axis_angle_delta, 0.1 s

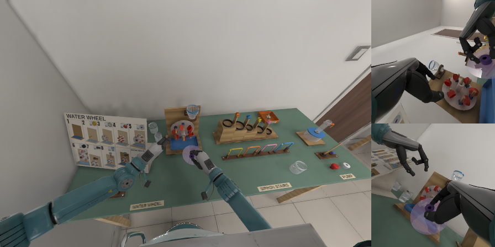R 435 -76 875, 64 40 -65, 63 20 75, 10, tips 16 29 124, 15 63 125, 7 45 63. L 479 50 959, 80 -44 -40, -8 59 -80, 24, tips 16 -19 125, 15 -74 125, 6 -44 74. Base. Head -6 46. Camera 123 -8 1446, 69 -7 -72, -10 -99 0

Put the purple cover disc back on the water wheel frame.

right position: 0.6 0.6 0.5; rotation: -0.48 -0.67 0.56 9.8; gripper: 0.0; thumb: 0.1 1.5 -0.5; index: 0.2 -1.4 -0.4; middle: 0.0 0.0 0.0
left position: 0.0 0.0 0.0; gripper: 2.4; thumb: 0.0 0.0 0.0; index: 0.0 0.0 0.0; middle: 0.0 0.0 0.0
base: 0.0 0.0 0.0
